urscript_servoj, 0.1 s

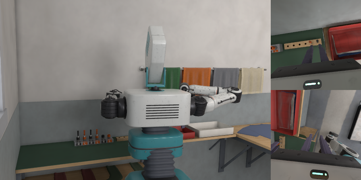R joints 112 72 -96 139 -82 92 -36, 327 -268 170, 14 -2 -99, -97 -22 -13, 34. L joints 90 -6 -94 64 -110 83 -99, 570 -75 100, 37 5 -93, 14 -99 0, 25. Torso joints 330. Base. Camera -1199 391 609, 97 -22 -13, -22 -98 2
servoj([1.9611, 1.2629, -1.6803, 2.4214, -1.4310, 1.6140, -0.6330]) # right
rq_move(187) # right
servoj([1.5773, -0.1105, -1.6341, 1.1231, -1.9154, 1.4480, -1.7306]) # left
rq_move(205) # left
set_torso([0.330])
set_base([0.000, 0.000, 0.0000])

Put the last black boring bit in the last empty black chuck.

servoj([1.9608, 1.2637, -1.6802, 2.4212, -1.4309, 1.6135, -0.6339]) # right
servoj([1.5724, -0.1388, -1.6363, 1.0828, -1.9177, 1.4384, -1.7406]) # left
set_base([0.000, 0.000, -0.0003])
